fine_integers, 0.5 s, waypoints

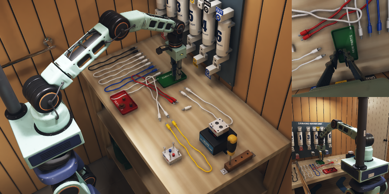R 671 118 896, 0 0 -100, 0 100 0, 22. Base. Camera -32 -977 2037, 31 64 -70, 86 -50 -9
67141,11829,89611,-69,-31371,0,2154,0,0,0

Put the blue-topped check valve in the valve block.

67174,11825,88662,-57,-31373,1,0,0,-16,-1
